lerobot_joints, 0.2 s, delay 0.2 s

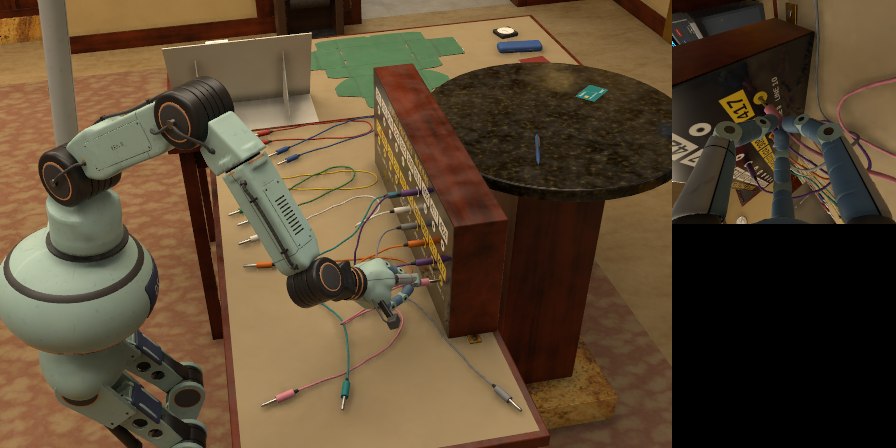R joints 43 47 90 87 60 94, 572 -275 105, 75 43 -50, -66 51 -55, 6, tips 0 -16 147, 8 2 145, -9 2 145. Torso joints 278. Base. Camera 280 -1403 1085, 11 80 -58, 98 -17 -4
{"j1.pos": 42.9, "j2.pos": 46.7, "j3.pos": 90.1, "j4.pos": 86.5, "j5.pos": 60.3, "j6.pos": 94.3, "grip.pos": 4, "thumb_x.pos": 0.0, "thumb_y.pos": -16.2, "thumb_z.pos": 146.9, "index_x.pos": 8.1, "index_y.pos": 1.5, "index_z.pos": 144.7, "middle_x.pos": -8.6, "middle_y.pos": 1.7, "middle_z.pos": 144.8, "t1.pos": 278.0, "forward.pos": 0.0, "left.pos": 0.0, "turn_left.pos": 0.0}

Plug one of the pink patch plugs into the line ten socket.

{"j1.pos": 41.4, "j2.pos": 48.7, "j3.pos": 84.9, "j4.pos": 85.7, "j5.pos": 59.4, "j6.pos": 98.1, "grip.pos": 0, "thumb_x.pos": 0.0, "thumb_y.pos": -16.0, "thumb_z.pos": 146.1, "index_x.pos": -4.6, "index_y.pos": 0.1, "index_z.pos": 138.2, "middle_x.pos": 4.7, "middle_y.pos": 0.2, "middle_z.pos": 138.3, "t1.pos": 278.0, "forward.pos": 0.0, "left.pos": 0.0, "turn_left.pos": 0.0}
